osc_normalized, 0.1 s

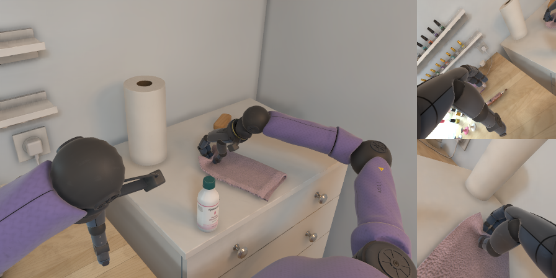R 721 -324 18, 12 2 -99, 97 21 12, 9, tips 18 30 103, 26 55 105, 7 55 105. L 457 150 224, 0 -1 -100, -100 0 0, 83, tips 17 11 104, 26 -92 107, 7 -92 107. Camera 54 277 628, 64 -56 -52, -64 -77 4

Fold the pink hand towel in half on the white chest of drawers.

[-0.005, -0.001, -0.004, 0.015, -0.056, 0.000, 0.90, 0.000, 0.000, 0.000, 0.000, 0.000, 0.000, 0.000, 0.000, 0.000, 0.000, 0.000, 0.000, 0.000, 0.000, 0.000, -1.00, 0.000, 0.000, 0.000, 0.000, 0.000, 0.000, 0.000, 0.000, 0.000]
